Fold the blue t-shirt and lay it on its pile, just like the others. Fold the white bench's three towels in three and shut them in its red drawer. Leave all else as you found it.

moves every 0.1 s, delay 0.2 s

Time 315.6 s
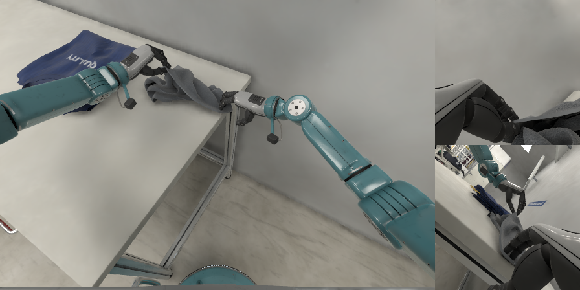C556 R510625367458586528429450549058t515510624i521583625m504584625e579594279 L458600394547567558458575449000t515463625i522449626m504451626e401561294 E500556

hold
hold
R500502501501500502500t500503500m500499500
R499502501503500503500t501507500i500496500m500498500 Li498512495
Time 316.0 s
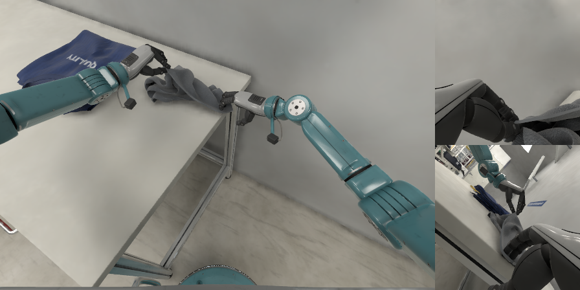C556 R510625367458586528429450549058t515510624i521583625m504583625e579594279 L458600394547567558458575449000t515463625i522450625m505451626e401561294 E500556

R498502502503500504500t500504500m500496500
R498502502503500505500t500504500i500496500m500498500
R499502502503500505500t500501500i500498500m500498500
R499502502503500505500t500504500i500495500m500495500
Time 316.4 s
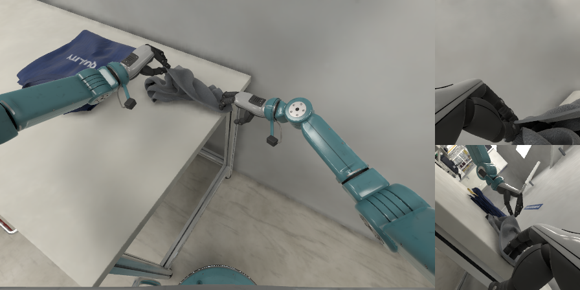C556 R509625367454583531432444547050t515515624i521580625m504581625e578595278 L458600394547567558458575449000t514463625i520450625m505451626e401561294 E500556

R499501502503500505500
R499501501504500504500t500504500i500495500m500495500
R498501501504500504500t500503500i500495500m500495500
R498500502503501505500t500503500i500495500m500495500
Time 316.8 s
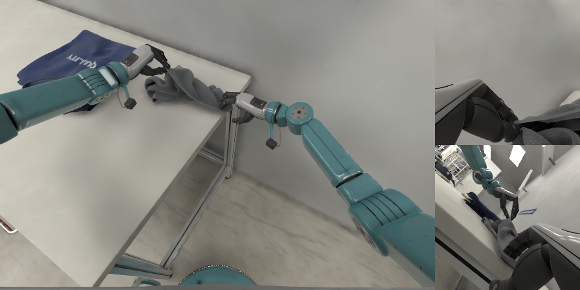C556 R509625368448578535436437544043t515518624i521576625m504577625e575597277 L458600394547567558458575449000t514463625i520450625m505451626e401561294 E500556

R499500502503501505500t500503500i500495500m500495500
R499500502503500505500t500503500i500495500m500495500
R499500502503500505500t500503500i500495500m500494500
R498500502503500505500t500503501i500495500m500494500
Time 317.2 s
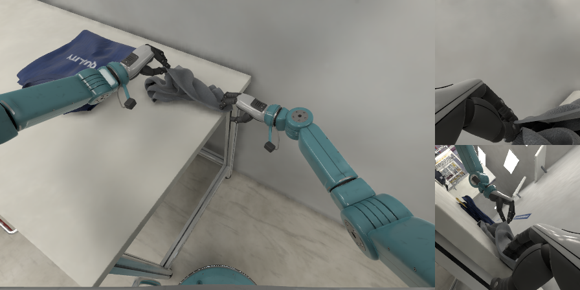C556 R508625369442571540442430540034t516522624i521571625m504572626e570599275 L458600394547567558458575449000t514463625i520450625m505451626e401561294 E500556

R498500501503500504500t500503501i500495500m500495500
R498500501503500504500t499504500i500495500m500495499
R499499501t499506500i500496500
R500498501t500505499i500497499
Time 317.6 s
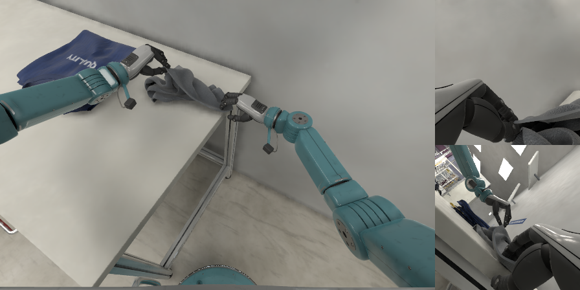C556 R507624370437565543447424537025t515526625i521566626m504566626e567599275 L458600394547567558458575449000t514463625i520450625m505451626e401561294 E500556

R501497500500500500500t501509498i500494498m500496499
R502497500t500504500i500495500m500495500
R501497500
R501497500t500498500i500501500m500501500
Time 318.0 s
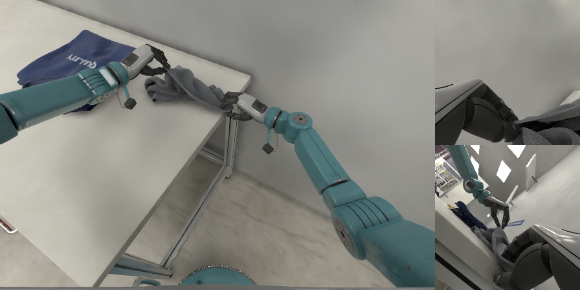C556 R507623370437564543447423537014t516533624i521561624m504563625e567599275 L458600394547567558458575449000t514463625i520450625m505451626e401561294 E500556

R501497500t500506498i500496498m500498499
R502498499t500504500i500496500m500496500
R501497499t500502501i500498501m500496501
R501497499t500501501i500498501m500496501
